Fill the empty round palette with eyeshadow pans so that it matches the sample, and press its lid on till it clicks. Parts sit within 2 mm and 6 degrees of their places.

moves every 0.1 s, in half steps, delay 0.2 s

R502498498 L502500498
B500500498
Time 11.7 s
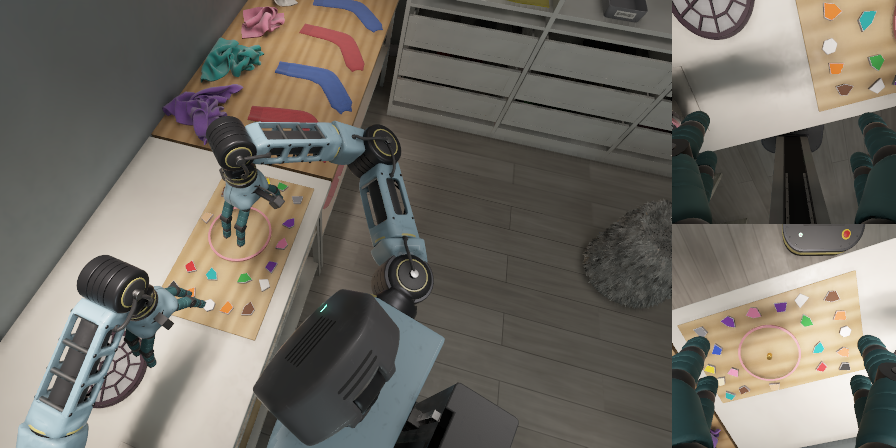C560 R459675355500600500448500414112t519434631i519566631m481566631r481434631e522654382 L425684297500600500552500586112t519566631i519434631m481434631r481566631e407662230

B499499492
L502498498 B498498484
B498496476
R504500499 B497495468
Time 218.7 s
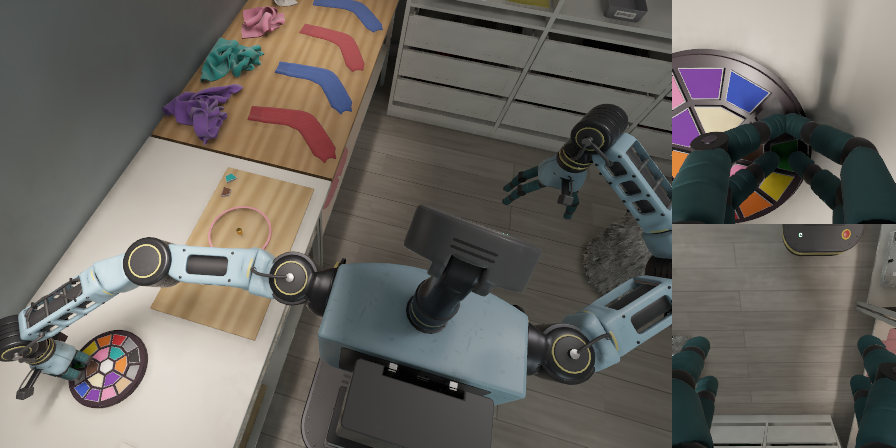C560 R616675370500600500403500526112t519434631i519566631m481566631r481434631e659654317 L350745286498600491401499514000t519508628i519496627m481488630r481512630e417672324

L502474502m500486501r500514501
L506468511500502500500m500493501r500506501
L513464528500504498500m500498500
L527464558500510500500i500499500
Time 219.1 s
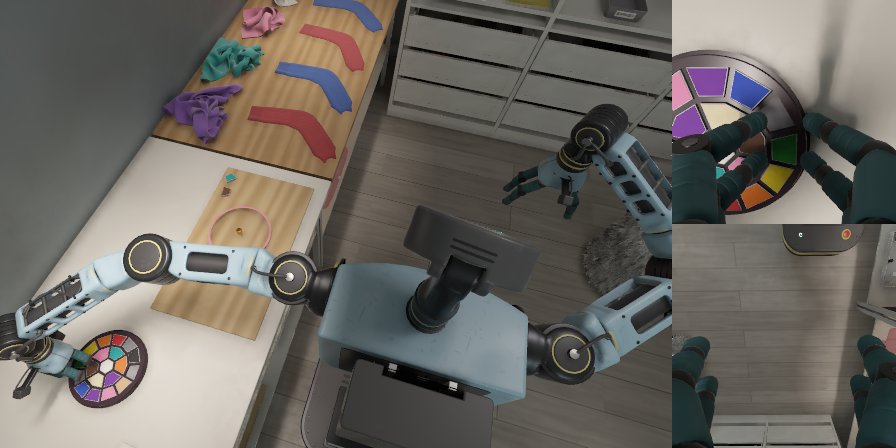C560 R616675370500600500403500526112t519434631i519566631m481566631r481434631e659654317 L350741286498600491401499515030t519523631i519477631m481476631r481524631e418671326

L540468586500514500500m500501500
L554474616500520500500
L561482633500522498500
L567490644499524496500
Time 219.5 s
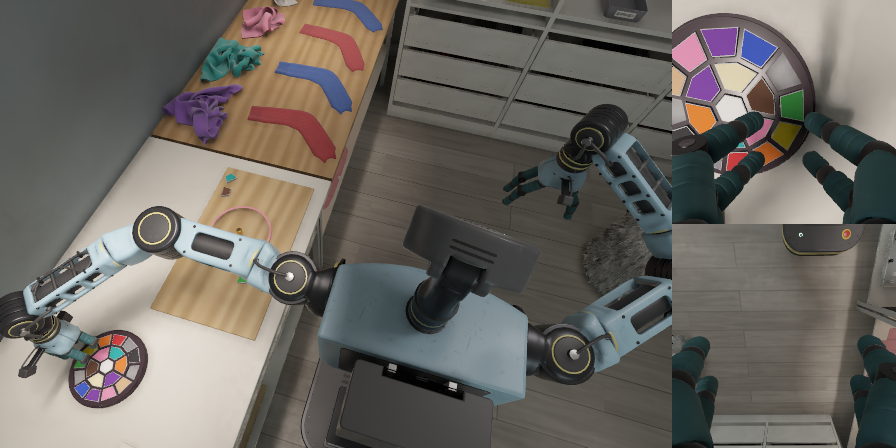C560 R616675370500600500403500526112t519434631i519566631m481566631r481434631e659654317 L356735300496600491403498522031t519524631i519476631m481476631r481524631e422665343

L568496646499524496500e580456601
L568498646500524498500
L568498646500526498500
L568498646500526498500
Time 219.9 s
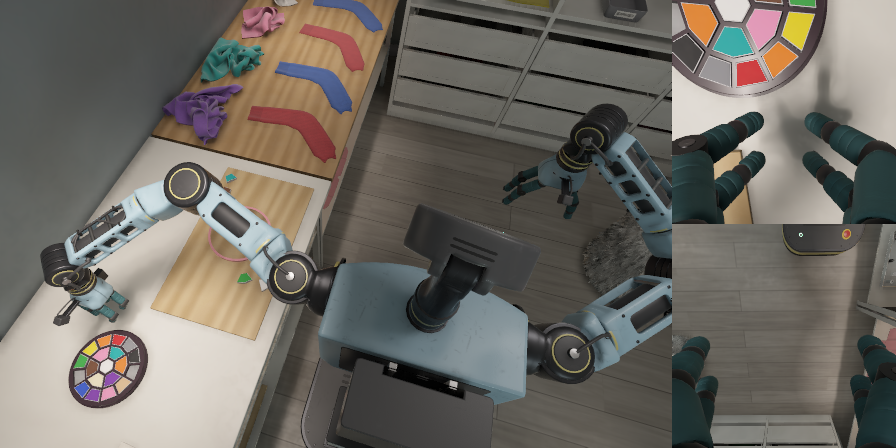C560 R616675370500600500403500526112t519434631i519566631m481566631r481434631e659654317 L367734326495600491407499536031t519524631i519476631m481476631r481524631e436657362

L568500646500524498500e588482561
L568500646500524498500
L568498646500524498500
L568498646502526498500e582498538
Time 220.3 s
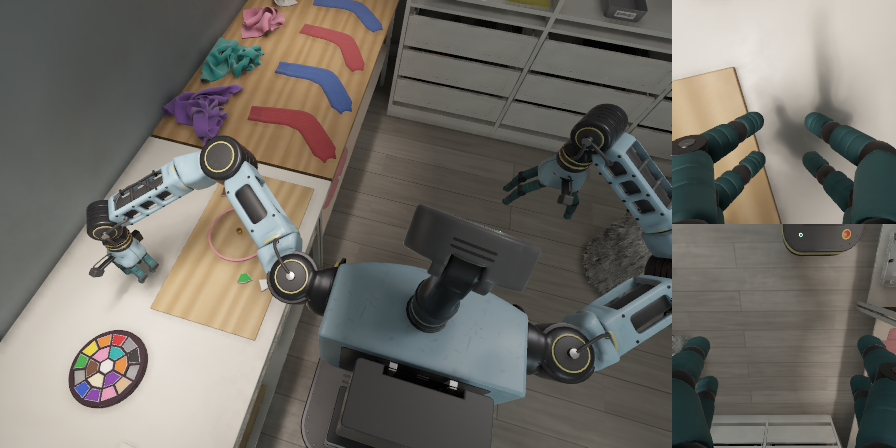C560 R616675370500600500403500526112t519434631i519566631m481566631r481434631e659654317 L379734353494599491413499550031t519524631i519476631m481476631r481524631e452654375

L568498646502524498500e574498529
L566498647502524498500e569506524
L565498645500524500500e560510519
L568498646500524500500e554516517
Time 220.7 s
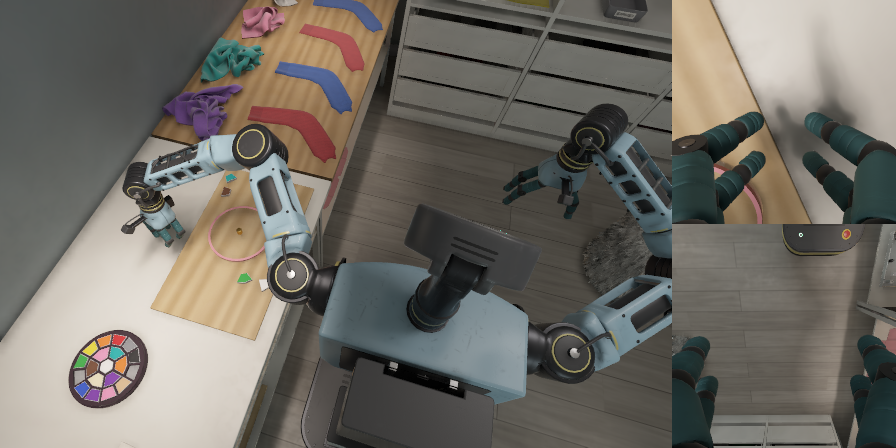C560 R616675370500600500403500526112t519434631i519566631m481566631r481434631e659654317 L391734380493599492422500563031t519524631i519476631m481476631r481524631e467654381

L568500646502524500500e543518512
L568502646502524500500e530526511
L565506643502524500500e516530507
L561512633502522500500
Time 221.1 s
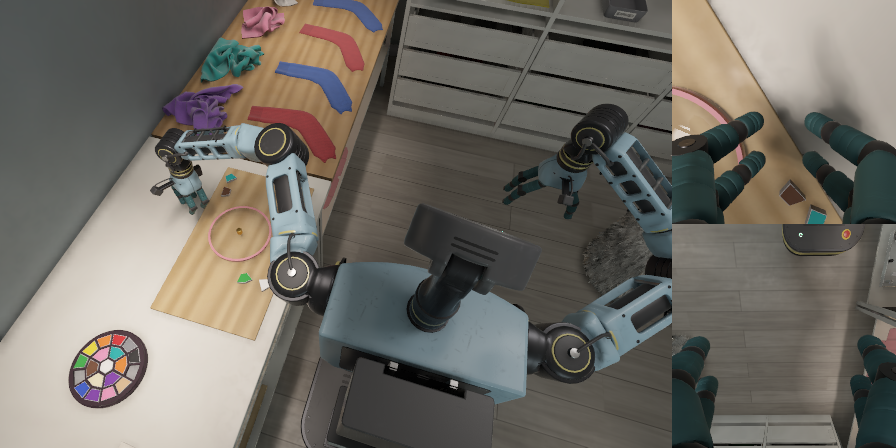C560 R616675370500600500403500526112t519434631i519566631m481566631r481434631e659654317 L403734406492599492432500574031t519524631i519476631m481476631r481524631e475657383

L554518616502520500500
L538524585502516500500
L524528555
L511526526
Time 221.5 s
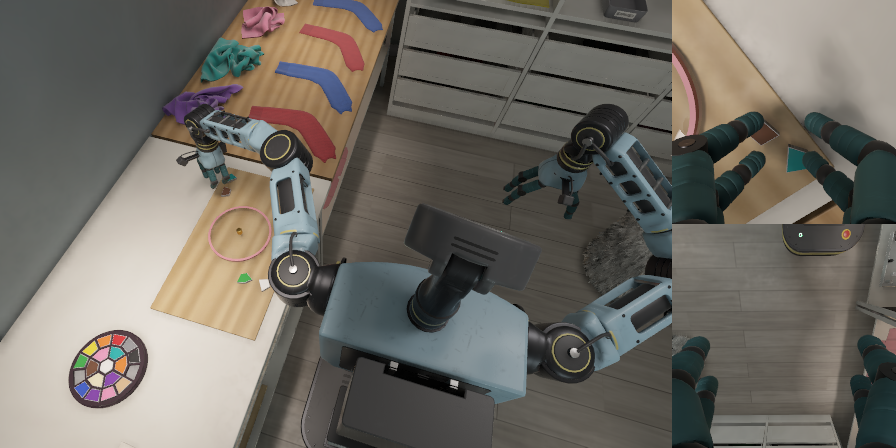C560 R616675370500600500403500526112t519434631i519566631m481566631r481434631e659654317 L413737428491599493442501582031t519524631i519476631m481476631r481524631e475665384

L504522509504502499500
hold
L500504498
L500500498
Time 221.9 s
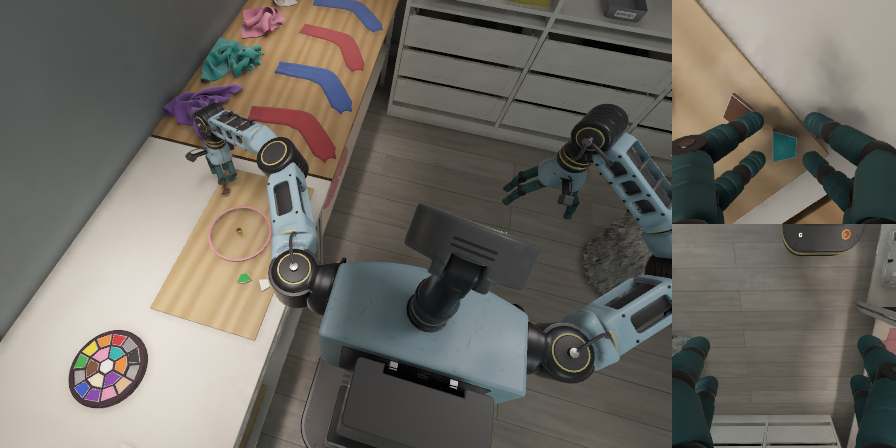C560 R616675370500600500403500526112t519434631i519566631m481566631r481434631e659654317 L414742432491599494444500583031t519524631i519476631m481476631r481524631e473669384

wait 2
L502510498t500496500i500505500m500504500r500495500
L502520498
L502522498t500496500m500504500r500495500
L500516500500500500500t500496500i500505500m500504500r500495500
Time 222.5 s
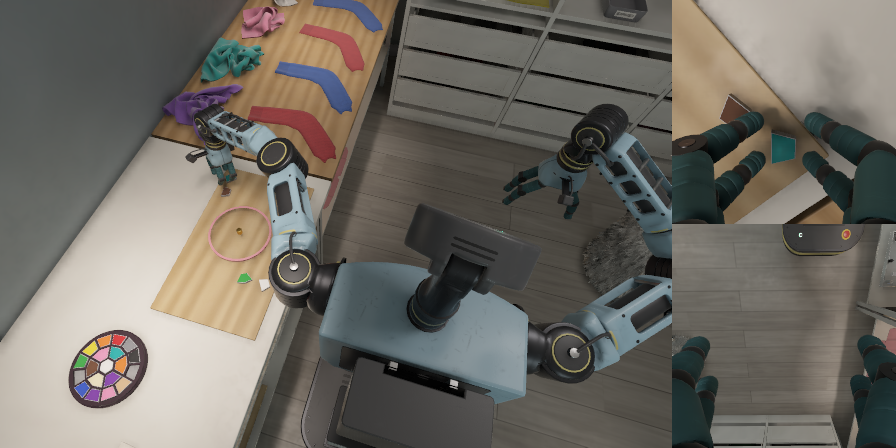C560 R616675370500600500403500526112t519434631i519566631m481566631r481434631e659654317 L414743432491599494444500583027t519522631i519478631m481478631r481522631e473670384

L500508498t500496500i500505500m500504500r500495500
Lt500496500i500505500m500504500r500495500
Lt500496500i500505500m500499500r500499500
Lt500496500i500505500m500499500r500500499
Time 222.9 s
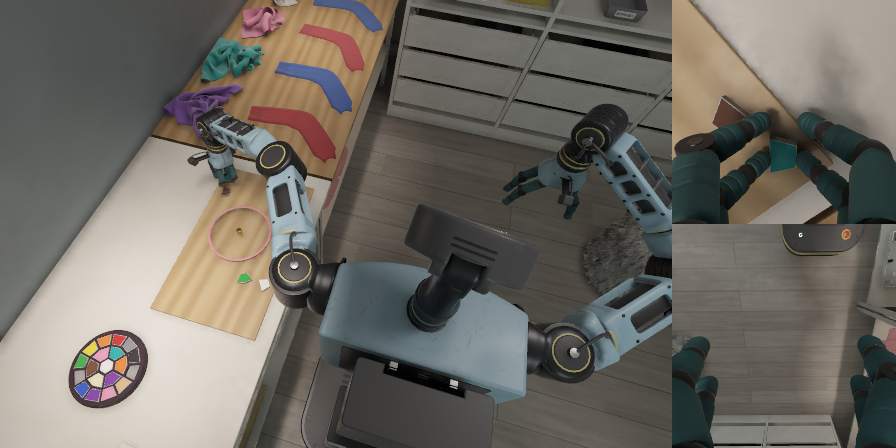C560 R616675370500600500403500526112t519434631i519566631m481566631r481434631e659654317 L414746432491599494444500583017t519517631i519484631m481482631r481517631e472671384

Lt500496500i500504500r500500499
Li500501500r500499499
Lt500496498i500507497m500509497r500490497
hold
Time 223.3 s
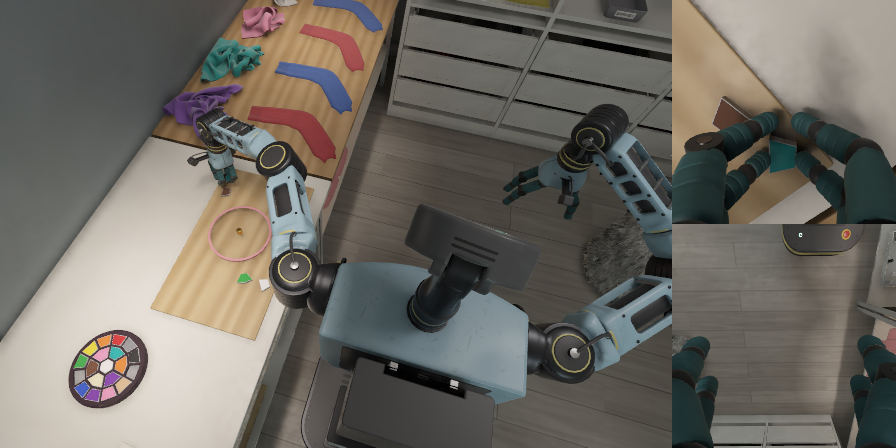C560 R616675370500600500403500526112t519434631i519566631m481566631r481434631e659654317 L414746432491599494444500583006t519512631i519489631m481481631r481517631e472671384

Li500507497m500509497r500490497
Lt500498499m500507498
L500496498i500504498m500506498r500494498
L500490498t500497499i500505498m500507498r500493498
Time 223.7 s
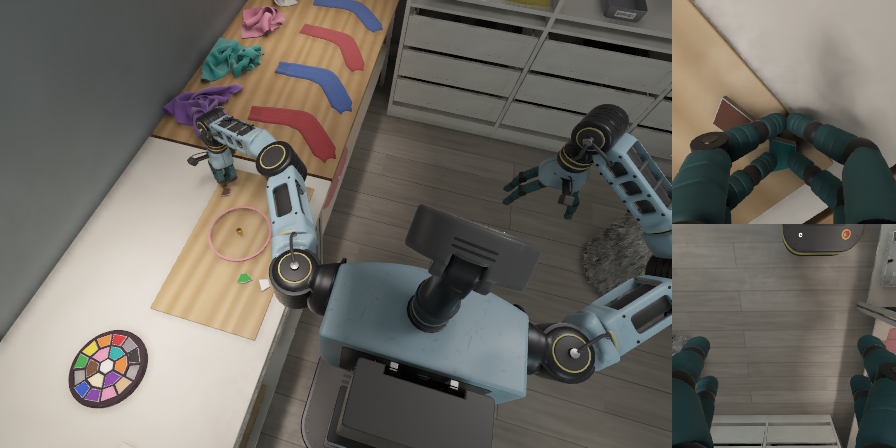C560 R616675370500600500403500526112t519434631i519566631m481566631r481434631e659654317 L414746432491599494444500583000t519509629i519495628m481487629r481511629e472671384

Re498498502 L502480498t500496499i500506498m500509498r500491497e500486500
L501468496500502500500i500507497m500510497r500490496e504480501
L497458486500504500500t500495498i500507496m500511496r500489495e508468501
L488454470500510500500t500494498i500509496m500512495r500488495
L475456444500520500500t500494497i500510495m500514494r500486494
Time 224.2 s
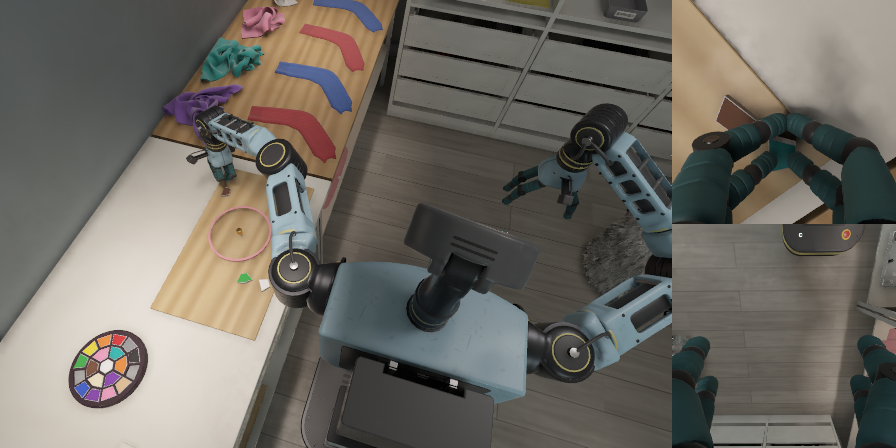C560 R616675370500600500403500526112t519434631i519566631m481566631r481434631e659654316 L414742432491599494445500583000t519508629i519496628m481487630r481511630e473668384

L460460416498528500500t500493497i500511494m500515493r500485493
L450470391498536500500t500492496i500512493m500516492r500484492
L440478375498542500500i500513493m500517492r500483492e496446491
L439488365498546500500t500491496i500514492m500519491r500482491e481446487
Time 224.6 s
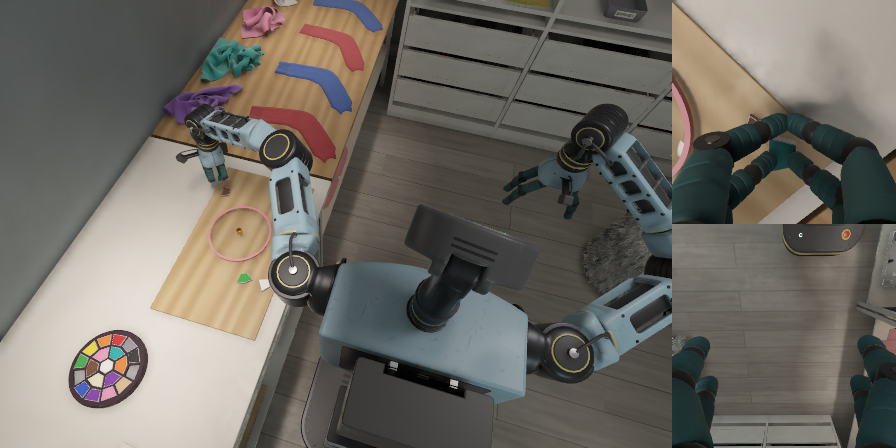C560 R616675370500600500403500526112t519434631i519566631m481566631r481434631e659654317 L409735421491599496456500590000t519508629i519496628m481487630r481510630e476659384

L438494361498548500500t500490495i500515491m500520490r500481490e467450484
L438500361498548500500i500516491m500521490r500479489e456460480
L438500361498548500500t500489494i500517490m500522489r500478488e442462474
L438500363498548500500t500488494i500518489m500523488r500477487
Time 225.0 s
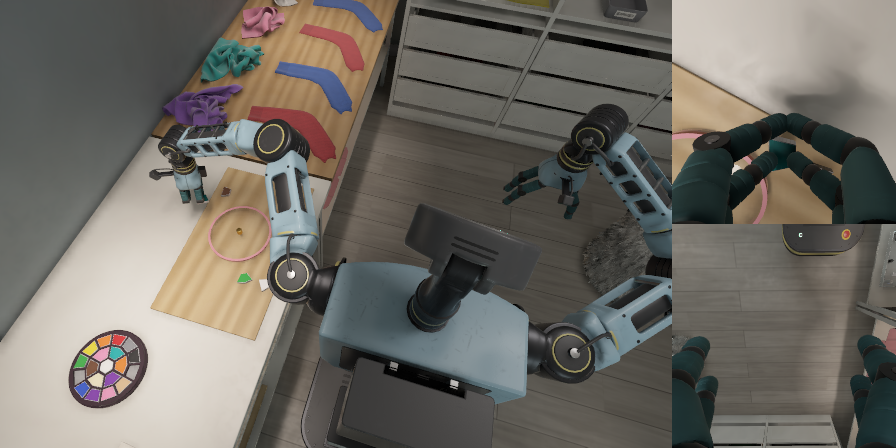C560 R616675370500600500403500526112t519434631i519566631m481566631r481434631e659654316 L398733398490599499483499599000t519507629i519496628m481487630r481510630e471649381

L438498363500548500500i500519488m500524487r500476486
L440498363500548502500t500487493i500520487m500525486r500475485e423474457
L440500363500546502500i500521486m500526485r500474484e420476450
L442500362498546502500t500486492i500522485m500527484r500473483e419484444
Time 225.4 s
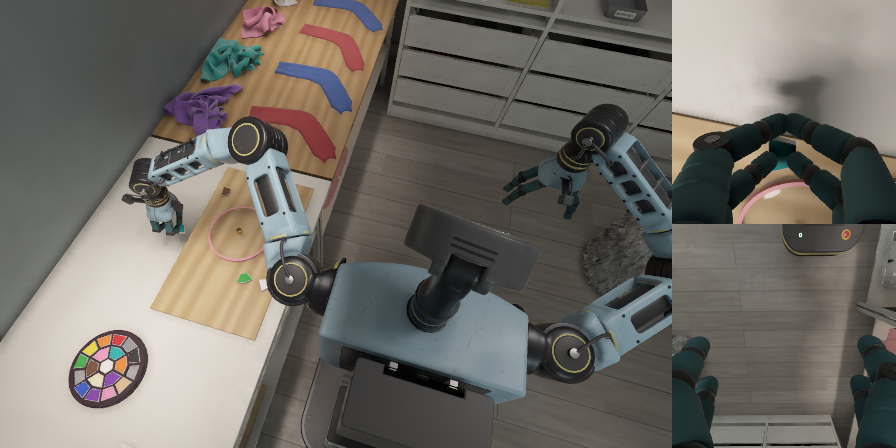C560 R616675370500600500403500526112t519434631i519566631m481566631r481434631e659654317 L386733374490599502513499599000t519507628i519497628m481487630r481510630e458643374

L442500362498548500500t500485492i500523485m500528484r500472483e420492440
L443498364498548500500t500484491i500523484m500529482r500471482e421500435
L444498364498548500500i500524483m500530481r500470481
L444500364500548502500t500483490i500525482m500531480r500469480
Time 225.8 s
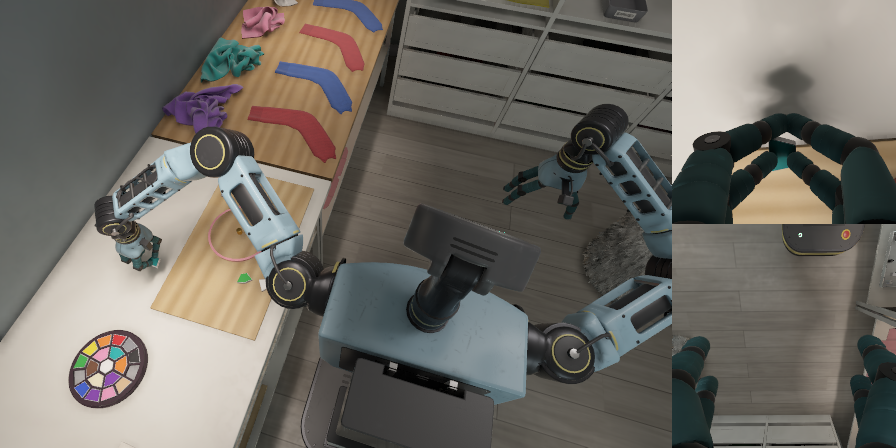C560 R616675370500600500403500526112t519434631i519566631m481566631r481434631e659654317 L376733350491599505541499591000t519507628i519497628m481487630r481510630e443641363

L444500362500546502500i500526481m500532480r500468479
L444500362500546502500t500482489i500527480m500533478r500467477
L444498360498546502500t500481489i500528479m500534477
L444502360498548502500t500481488i500528478m500535476r500466475
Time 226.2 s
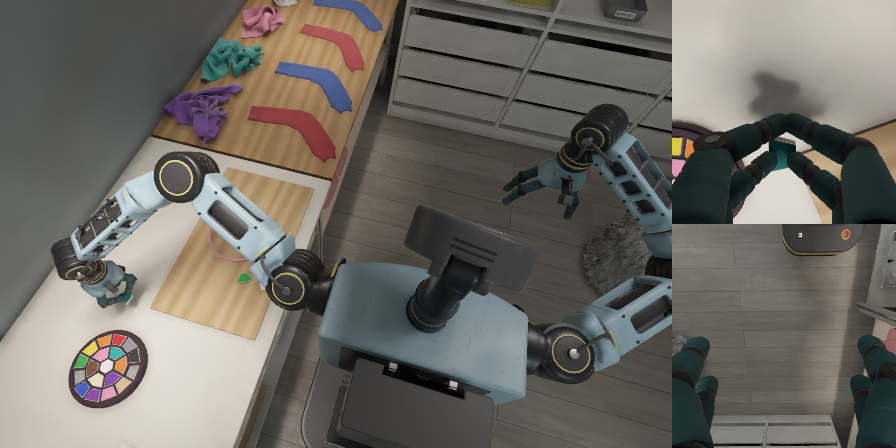C560 R616675370500600500403500526112t519434631i519566631m481566631r481434631e659654317 L365733325493599507566499575000t519507628i519497628m481487630r481510630e430647350

L446506361498546502500t500480487i500529477m500536475r500465474
L450516373500544502500i500530476m500536474r500464473
L457526390500538502500t500479487i500531475m500537473r500463472
L469534418500530502500t500478486i500531474m500538472r500463471
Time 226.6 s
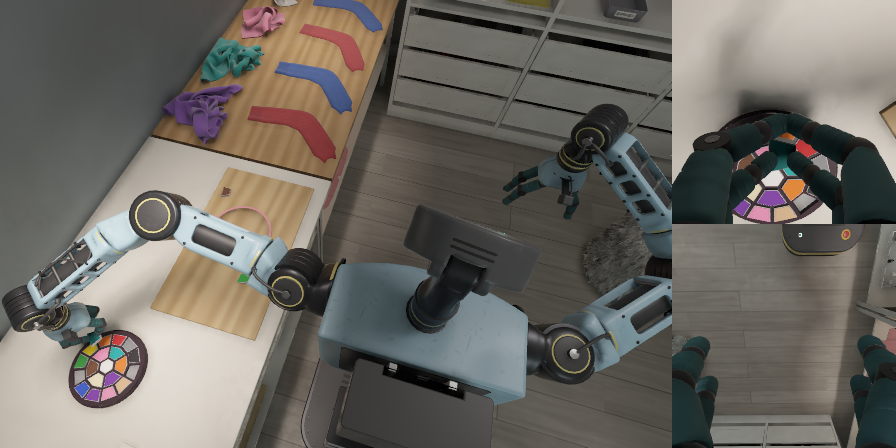C560 R616675370500600500403500526112t519434631i519566631m481566631r481434631e659654317 L355734301495599509584499554000t519506628i519497628m481487630r481510630e419663334

L482538444501520504500i500532473m500539471r500462470
L491532471501510504500
L496524489r500462471
L497512496
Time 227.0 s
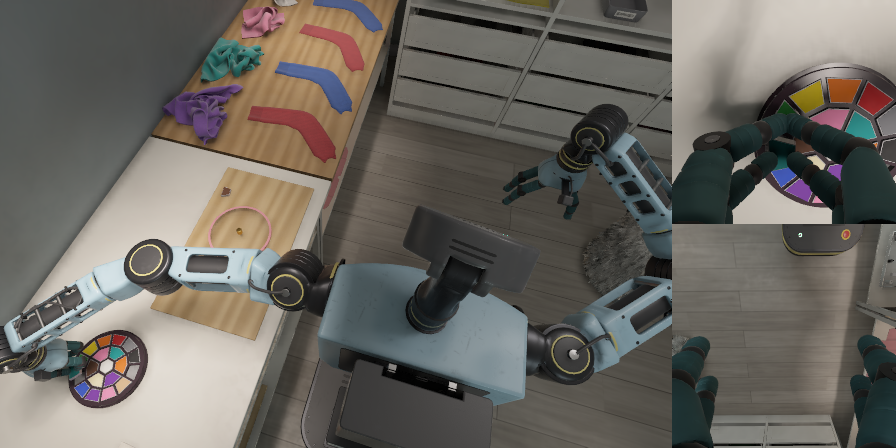C560 R616675370500600500403500526112t519434631i519566631m481566631r481434631e659654317 L350740287497599510593499538000t519506628i519497628m481487630r481510630e417676319

Lm500538472
L500500498i500532474
Lr500463471
hold
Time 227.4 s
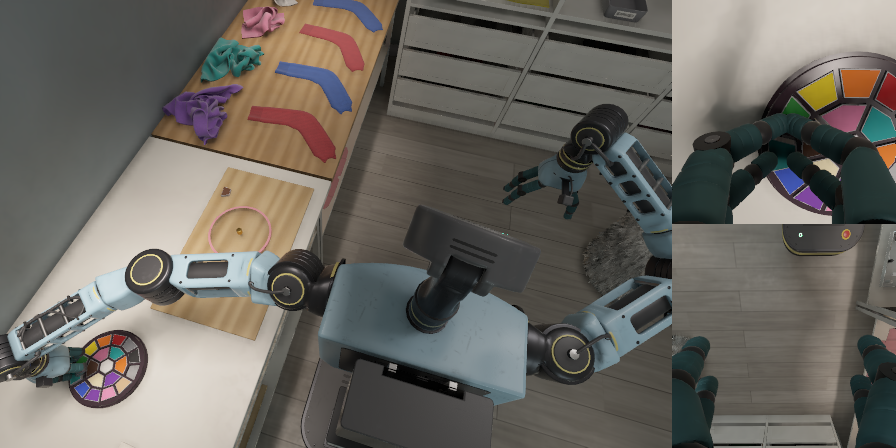C560 R616675370500600500403500526112t519434631i519566631m481566631r481434631e659654317 L350743286496599510593500537000t519506628i519497628m481487630r481510630e417677319

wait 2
L504500499
L504500501498498498500
L504502501
hold
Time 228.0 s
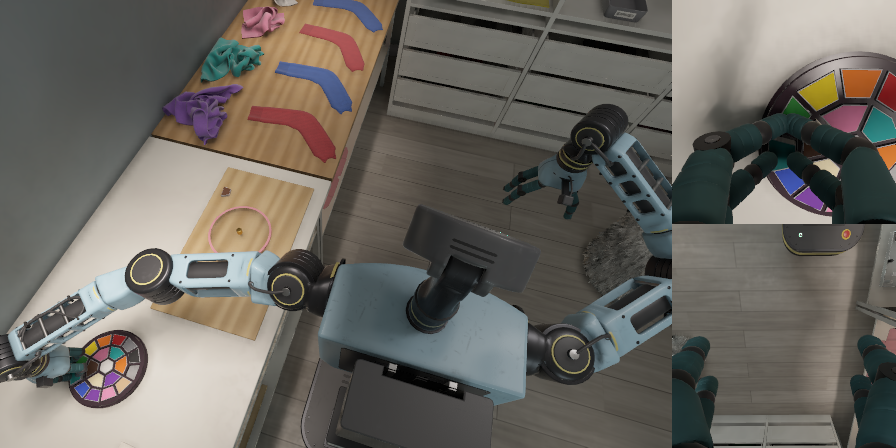C560 R616675370500600500403500526112t519434631i519566631m481566631r481434631e659654317 L350743286496599509593500538000t519506628i519497628m481487630r481510630e417677319

L502504500
L502508498
L502510498
L502508498
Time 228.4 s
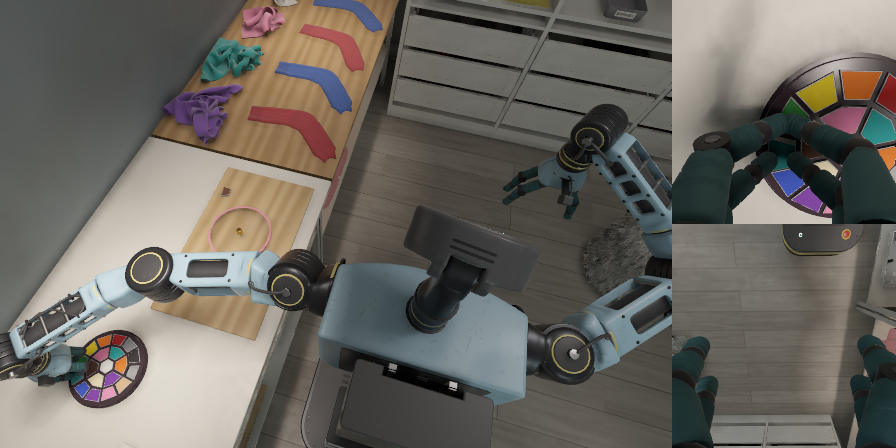C560 R616675370500600500403500526112t519434631i519566631m481566631r481434631e659654317 L350744287497600509592500538000t519506628i519497628m481487630r481510630e417677319

hold
L502502500
hold
hold
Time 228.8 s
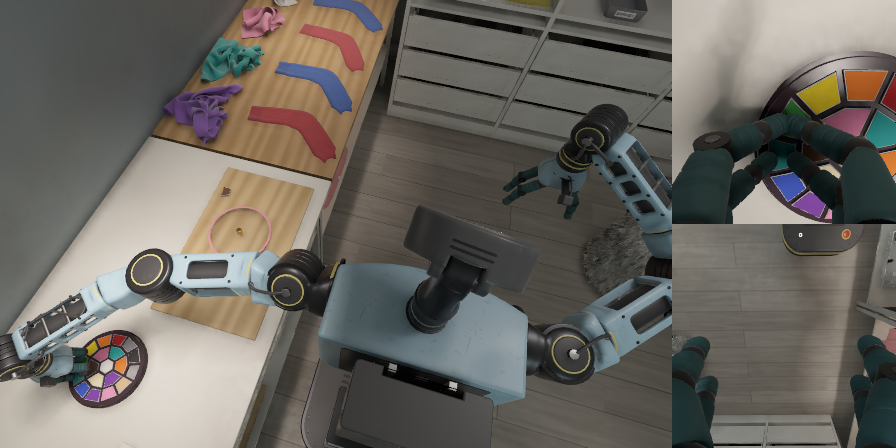C560 R616675370500600500403500526112t519434631i519566631m481566631r481434631e659654317 L350745287497600509592500538000t519506628i519497628m481487630r481510630e417678319

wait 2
L502498498t500479487i500531475m500538473r500463472
L502496498t500488493i500520486m500527483r500474483
L502494498t500505500i500497499m500506496r500496496
L502490498t500516503i500481503m500491501r500512501
L502482498t500516503i500480504m500488502r500514502
L502474502m500487502r500515502
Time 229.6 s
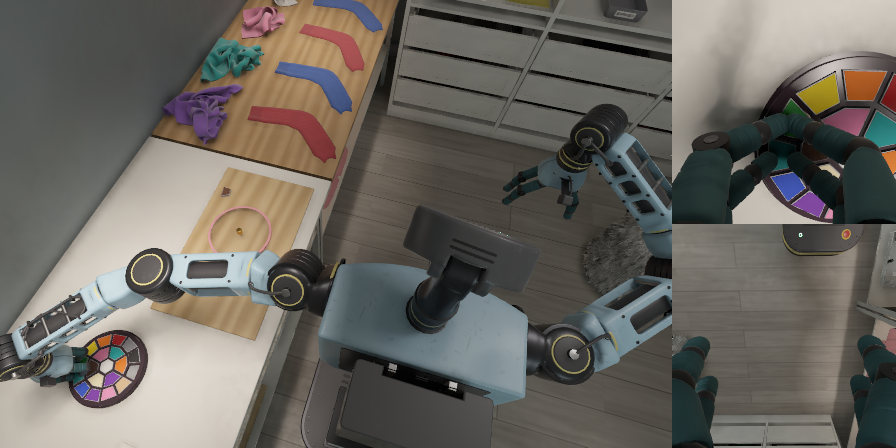C560 R616675370500600500403500526112t519434631i519566631m481566631r481434631e659654317 L350744287497600509592500538003t519512629i519493628m481487629r481511629e417677319

L506468511500502500500m500494501r500507501
L513464526500504500500
L526462554500506502500
L542466584500508500500r500499500
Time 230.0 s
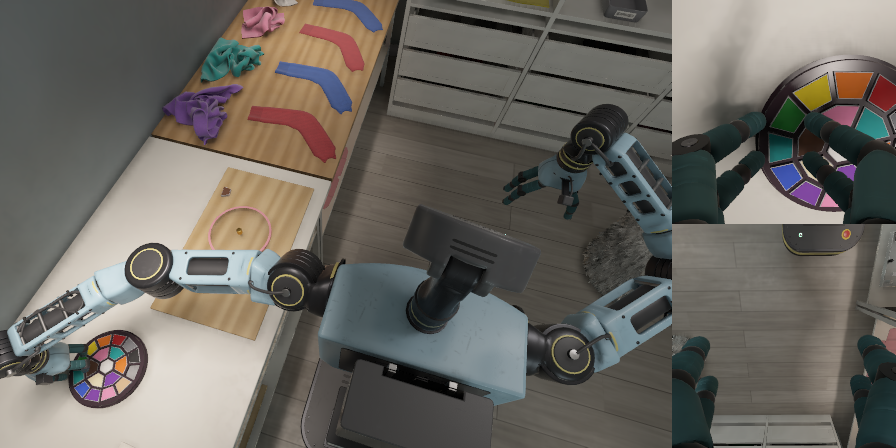C560 R616675370500600500403500526112t519434631i519566631m481566631r481434631e659654317 L351739288497600509593500537030t519524631i519477631m481476631r481524631e417674323

L559474611500510498500
L569482630500514498500
L572488639500516498500e557392577
L573494643499518496500e561414568
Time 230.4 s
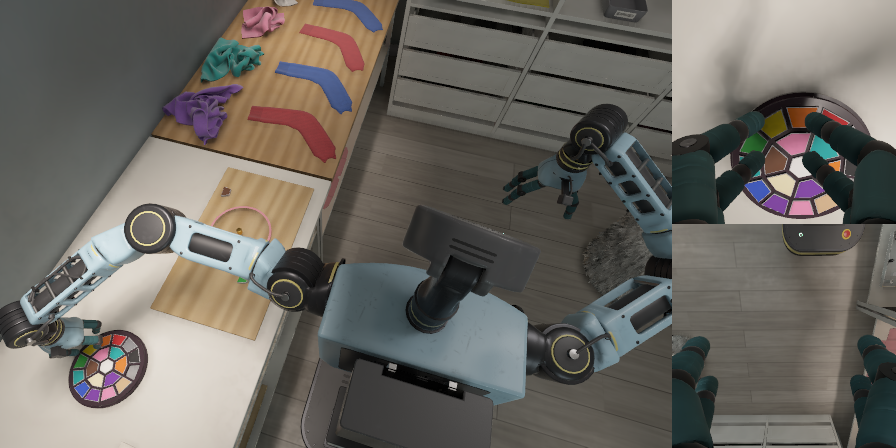C560 R616675370500600500403500526112t519434631i519566631m481566631r481434631e659654317 L359735306495599509595502532031t519524631i519477631m481476631r481524631e422654339

L571498642501516496500e562432562
L571498642502516498500e564448559
L570498640502516498500e565456557
L570498640502516498500e567466555
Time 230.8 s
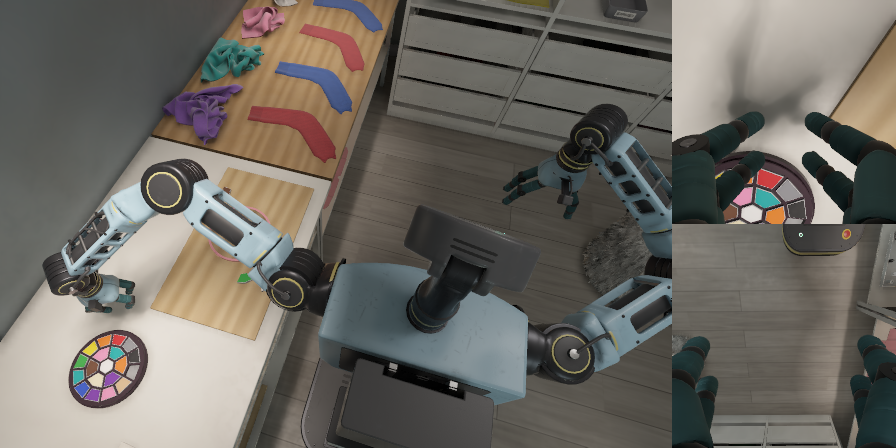C560 R616675370500600500403500526112t519434631i519566631m481566631r481434631e659654317 L372734331497600509597501523031t519524631i519477631m481476631r481523631e434640351

L570498640502516498500e566474551
L570498640502516498500e568482549
L570498640500516498500e568488547
L570498640502514498500e565494545
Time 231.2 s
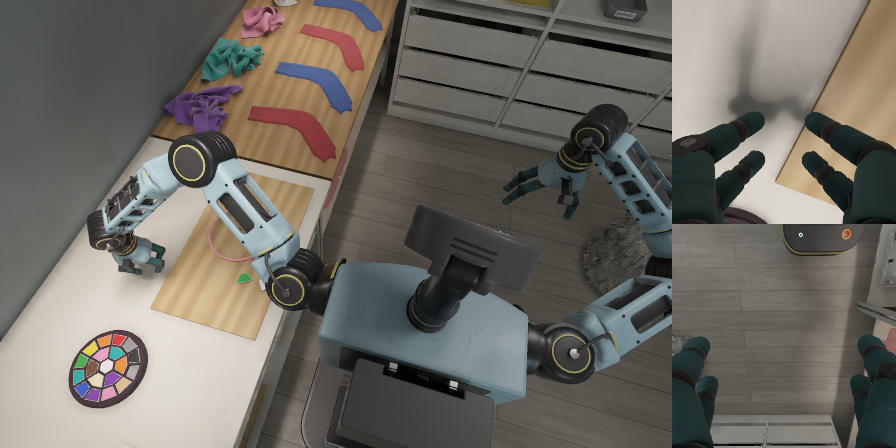C560 R616675370500600500403500526112t519434631i519566631m481566631r481434631e659654317 L384734357498600510599501513031t519524631i519477631m481476631r481523631e446634361

L570498638502514500500e565500543
L570500638502516500500e562506539
L570498638502516500500e560514538
L570498638502516498500e556522537
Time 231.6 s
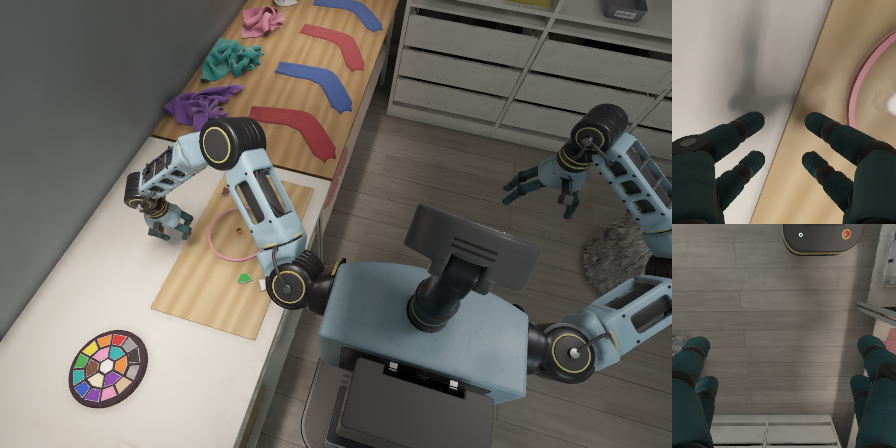C560 R616675370500600500403500526112t519434631i519566631m481566631r481434631e659654317 L396734382499600509600501504031t519524631i519477631m481476631r481523631e458634369

L568500638502514500500e551530535
L568506636502514500500e543536533
L562512625504514499500
L555518610504512499500
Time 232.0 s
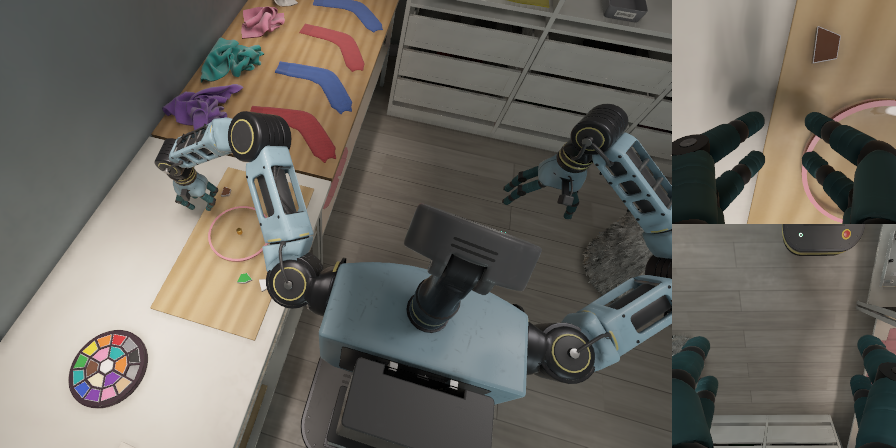C560 R616675370500600500403500526112t519434631i519566631m481566631r481434631e659654317 L409734407500600509600501494031t519524631i519477631m481476631r481523631e468639376

L541524580504508499500
L528526554502506500500
L513524526
L504520509
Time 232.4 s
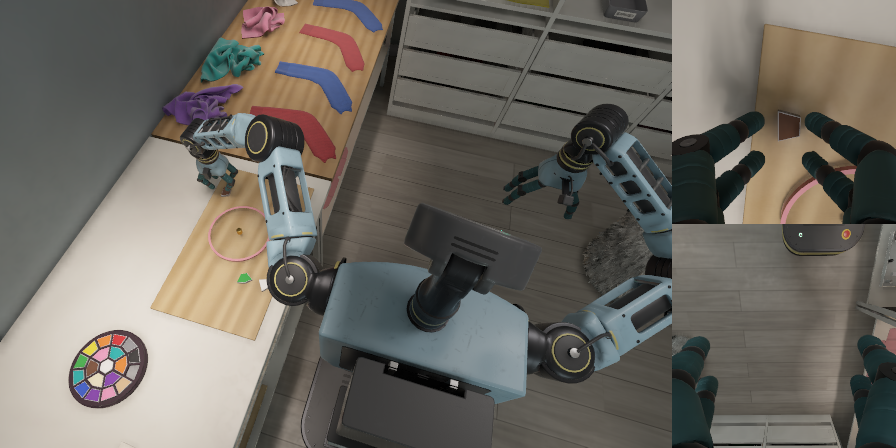C560 R616675370500600500403500526112t519434631i519566631m481566631r481434631e659654316 L417739424501600510599500488031t519524631i519477631m481476631r481523631e472647380

L500514500
hold
hold
hold
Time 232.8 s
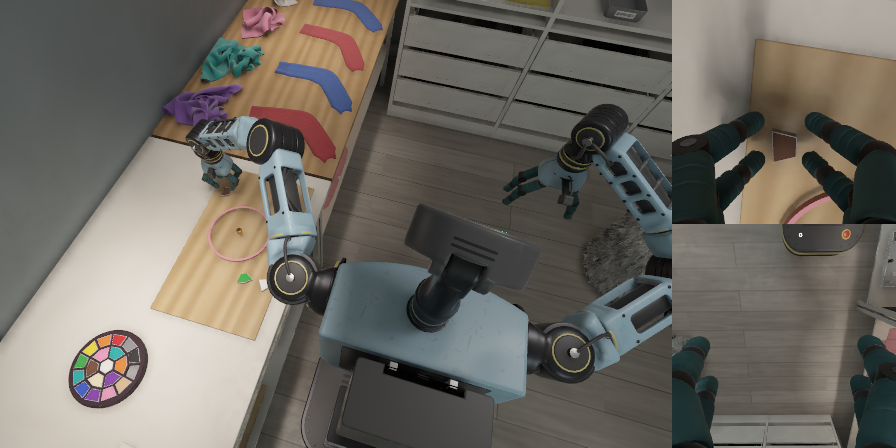C560 R616675370500600500403500526112t519434631i519566631m481566631r481434631e659654316 L417742425501599510599500488031t519524631i519477631m481476631r481523631e471649381

L502510498502498500500t500495500i500505500m500505500r500495500
L502520498502496500500
L502522498t500495500i500506500m500505500
L500516498t500495500i500506500m500505500r500495500e492510501
L500508498t500495500i500505500m500505500r500496500e494504499
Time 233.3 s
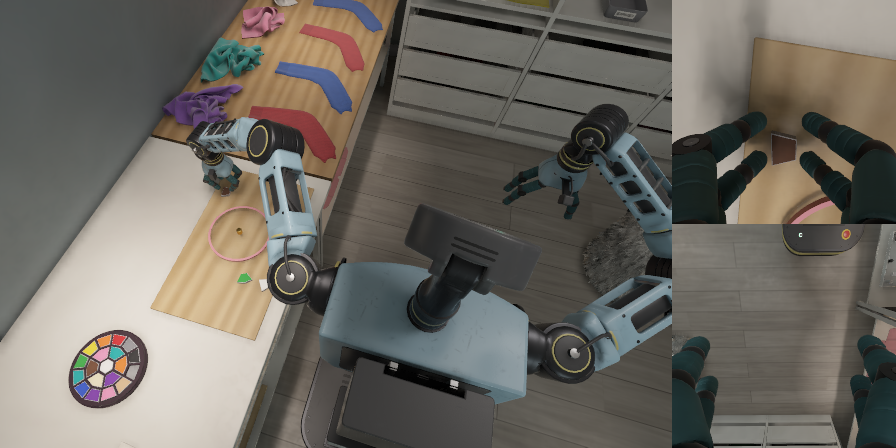C560 R616675370500600500403500526112t519434631i519566631m481566631r481434631e659654316 L418744425501599511599500489023t519520631i519481631m481480631r481520631e471651381

Lt500495500i500505500m500505500r500496500
L502500498t500495500i500506500m500500499r500501500
Lt500495500m500499500
Lt500496498i500508497m500510497r500491497
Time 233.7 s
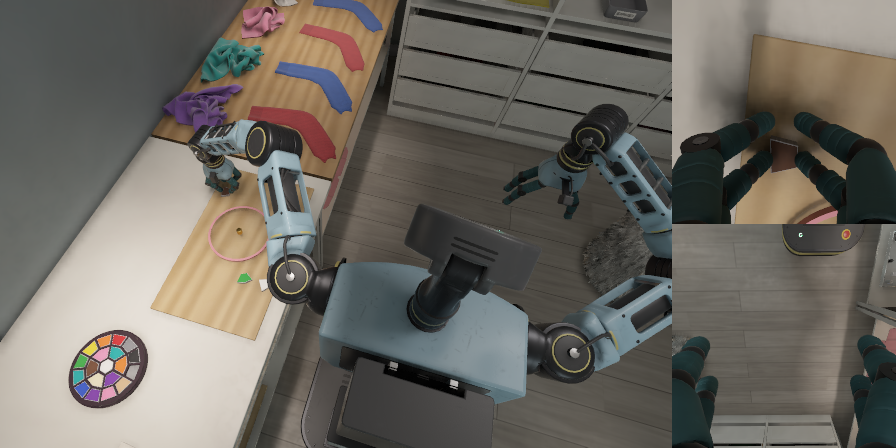C560 R616675370500600500403500526112t519434631i519566631m481566631r481434631e659654317 L417746425501599511599500489011t519514631i519487631m481483632r481517631e470651381

Lm500511497
Lt500497498i500506497m500512497r500489497
hold
Lt500497499i500504498m500508497r500493498
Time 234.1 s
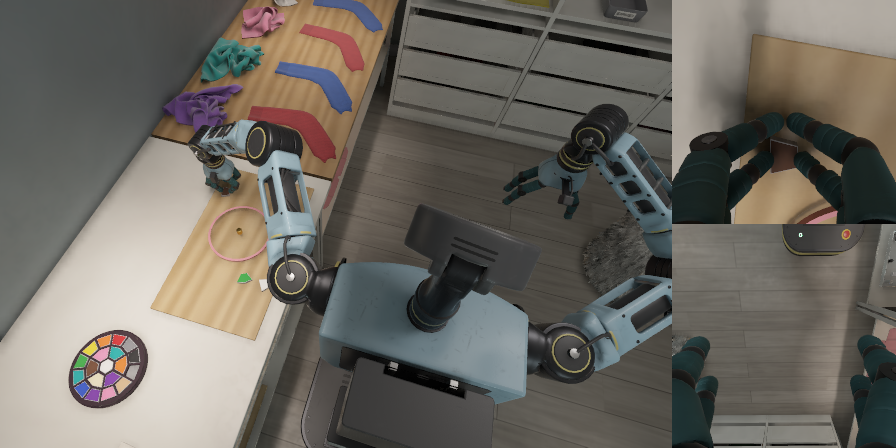C560 R616675370500600500403500526112t519434631i519566631m481566631r481434631e659654317 L418746425501599511599500489000t519509629i519494629m481486631r481514630e470651381

L500500498t500497499i500505498m500509497r500492497
L500498498t500496499i500506497m500510496r500491497
L500492498i500507497m500512496r500489496
L500480498t500495498i500508496m500513495r500488495
L499468496t500495497i500509495m500514494r500486494
L497458486500492500500t500494497i500510495m500515493r500485493
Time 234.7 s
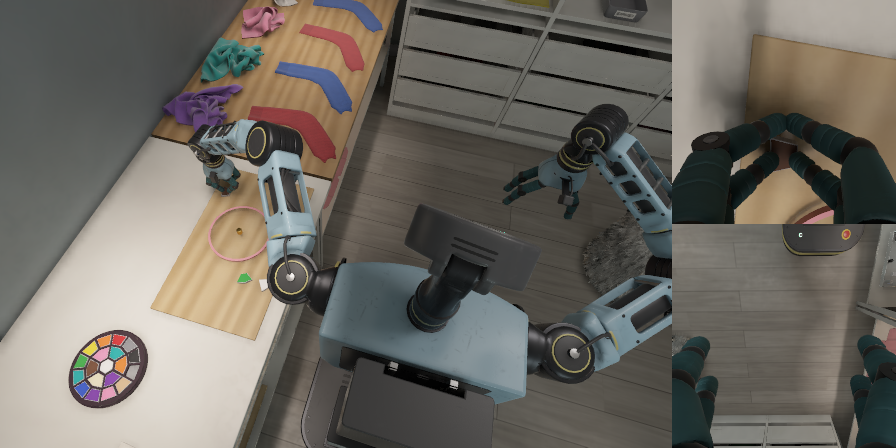C560 R616675370500600500403500526112t519434631i519566631m481566631r481434631e659654317 L417745425501599511599500489000t519508629i519495629m481489630r481512630e471650381

L493454471500482500500t500493497i500511494m500516492r500484493
L481456442500464500500i500512494m500518491r500483492e510458488
L470462416500446500500t500492496i500513493r500482491e509454484
L461470389500428500500t500491496i500514492m500520490r500480490e507456482
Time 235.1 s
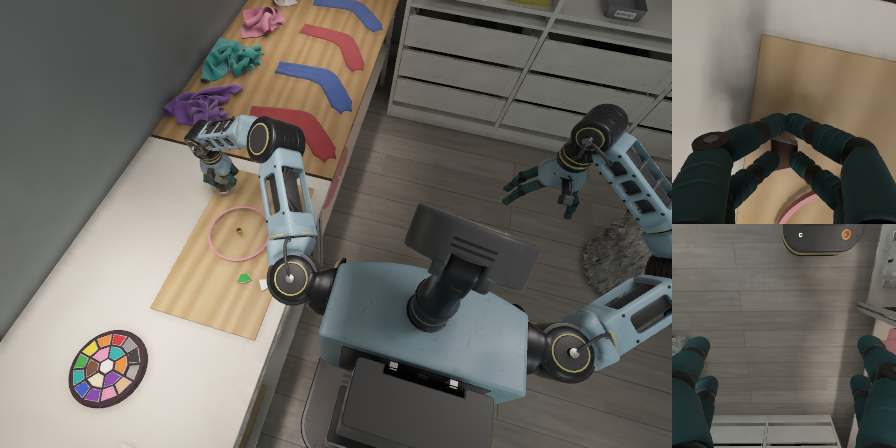C560 R616675370500600500403500526112t519434631i519566631m481566631r481434631e659654317 L416738422500599511600500496000t519507629i519496628m481489630r481512630e473644379

L456480370498416498500t500490495i500515491m500521489r500479489e503468485
L454488360498410498500i500516491m500522488r500478489e496476487
L455496356498410498500t500489494i500517490m500523487r500477488e490484490
L455500354498410500500t500488494i500518489m500524486r500476487e482490491
